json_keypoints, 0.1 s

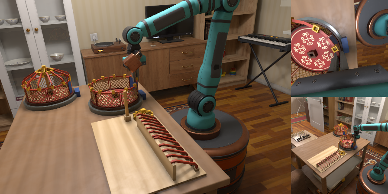R 390 -265 112, 0 0 -100, -76 65 0, 7. Base. Camera 1317 313 489, -80 -45 -40, -47 88 -6
{"arm": {"points": [389.5, -265.3, 231.7, 399.8, -274.0, 111.8, 379.5, -256.7, 111.7]}, "base": [0.0, 0.0, 0.000]}

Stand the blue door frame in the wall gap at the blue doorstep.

{"arm": {"points": [388.7, -265.3, 223.4, 396.7, -271.8, 103.4, 381.3, -258.8, 103.4]}, "base": [0.1, -0.1, 0.000]}
